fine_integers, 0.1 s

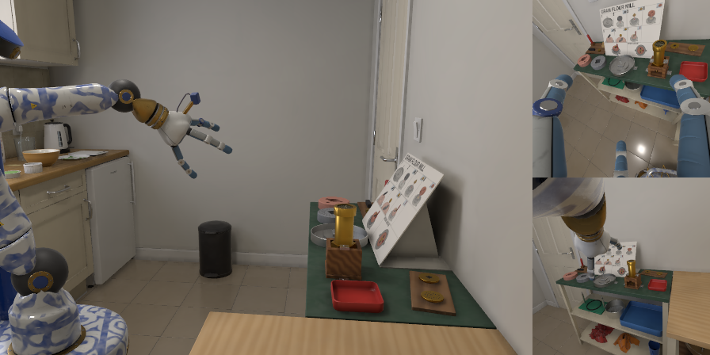R 460 97 328, 81 21 -55, -25 -72 -65, 142, tips 0 -82 147, 71 41 147, -71 41 147. Base. Camera 315 -953 468, 26 94 -20, 96 -27 0
46042,9733,32751,-22700,7378,-10821,14210,0,-8194,14663,7093,4095,14663,-7084,4092,14667,0,0,0

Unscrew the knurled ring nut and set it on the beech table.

45879,8634,32415,-22969,7936,-10750,14210,0,-8180,14669,7067,4080,14675,-7068,4078,14675,0,1,0
